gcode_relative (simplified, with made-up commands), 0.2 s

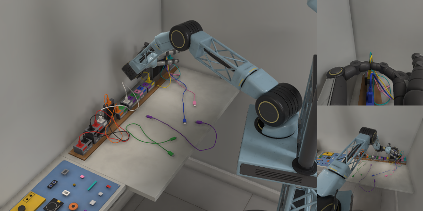R 721 -650 1009, -26 -96 -7, -96 26 -6, 0, tips 0 -12 159, 30 115 164, 0 8 161, -30 117 164. Base. Camera 116 1435 2290, 22 -76 -61, -96 -27 -2

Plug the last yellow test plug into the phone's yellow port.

G91 G1 X-0.9 Y-0.1 Z-3.7
M100 (index) 0.0 1.0 0.3
M100 (ring) 0.0 2.2 -2.3
